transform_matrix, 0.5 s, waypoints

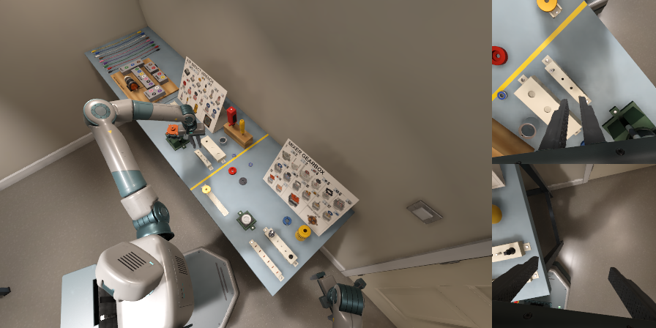R 602 -239 163, 0 0 -100, 0 -100 0, 128. L 320 641 126, 0 1 -100, -97 25 1, 20. Base. Camera 342 -123 1173, 16 46 -87, 94 -34 -1
right matrix: 1.000 -0.002 0.004 0.602 -0.002 -1.000 0.001 -0.239 0.004 -0.001 -1.000 0.163; gripper: 0.128
left matrix: -0.252 -0.968 -0.003 0.320 -0.968 0.252 0.008 0.641 -0.007 0.005 -1.000 0.126; gripper: 0.020
base: 0.000 0.000 0.000

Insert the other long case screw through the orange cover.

right matrix: 1.000 -0.002 -0.002 0.602 -0.002 -1.000 -0.001 -0.239 -0.002 0.001 -1.000 0.163
left matrix: -0.339 -0.941 -0.001 0.344 -0.941 0.339 0.000 0.570 0.000 0.001 -1.000 0.084
base: 0.000 0.000 -0.001
